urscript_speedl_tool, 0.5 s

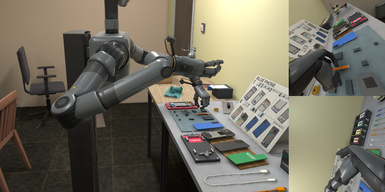R 241 178 1035, 59 -17 79, 77 42 -48, 96, tips 17 -13 122, 29 106 123, 6 107 125, -18 107 121. L 341 569 1510, -1 100 0, -52 0 86, 6, tips 17 -30 108, 25 -62 109, 6 -44 75, -13 -40 67. Base. Camera 610, 0 31 95, 100 -1 0

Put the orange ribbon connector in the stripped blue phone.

speedl(in_tool([0.000, 0.000, 0.000, 0.00, 0.00, 0.00]), a=5) # right
rq_move(0) # right
set_thumb([0.000, 0.000, 0.000]) # right
set_index([0.000, 0.000, 0.000]) # right
set_middle([0.000, 0.000, 0.000]) # right
set_ring([0.000, 0.000, 0.000]) # right
speedl(in_tool([-0.015, -0.042, 0.034, 0.03, 0.00, 0.26]), a=5) # left
rq_move(239) # left
set_thumb([0.000, 0.000, 0.000]) # left
set_index([0.000, 0.000, 0.000]) # left
set_middle([0.000, 0.000, 0.000]) # left
set_ring([0.000, 0.000, 0.000]) # left
set_base([0.000, 0.000, 0.000])
